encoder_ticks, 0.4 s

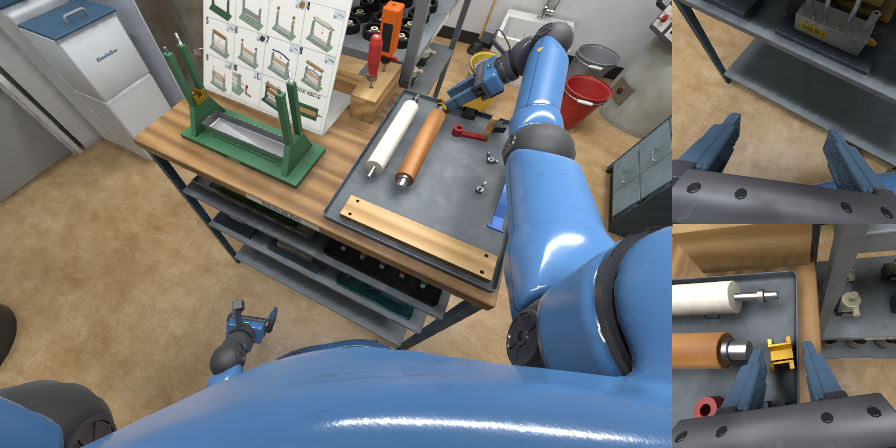R joints 31 69 33 -137 101 -85, 722 -434 900, 32 59 -74, 88 -47 0, 42. L joints 3 -36 108 18 -32 148, 335 193 518, 66 -13 -74, -27 -96 -8, 94. Torso joints 469. Base. Camera 97 -11 1379, 50 -8 -86, -16 -99 0
2406,2834,2420,488,3196,1082,42,2085,1639,3276,2253,1684,3727,94,469,0,0,2048

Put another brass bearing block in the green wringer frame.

2405,2832,2416,487,3190,1078,2,2085,1639,3275,2253,1684,3727,94,469,0,0,2048
